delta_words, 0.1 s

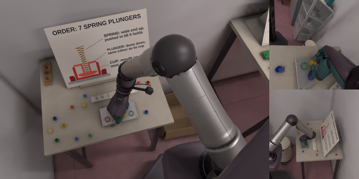R -73 888 334, 0 100 0, -43 0 -90, 7, tips 17 28 106, 19 55 108, 6 44 70, -9 41 63, -21 39 57. Base. Camera 898, -2 88 47, 100 2 0

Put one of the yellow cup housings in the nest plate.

R down 1 away 1 close 1t500500500i500499500m500500500r500500500l500500500 B500500500
